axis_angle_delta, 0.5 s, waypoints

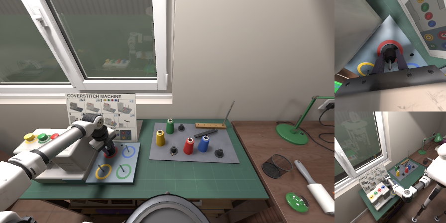R 606 315 61, -1 0 -100, 87 -50 0, 30. Base. Head 0 42. Camera 254 0 659, 74 0 -67, 0 -100 0

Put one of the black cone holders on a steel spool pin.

position: 0.0 0.0 -0.1; rotation: 0.05 -1.00 0.04 0.1; gripper: 4.4
base: 0.0 0.0 0.0
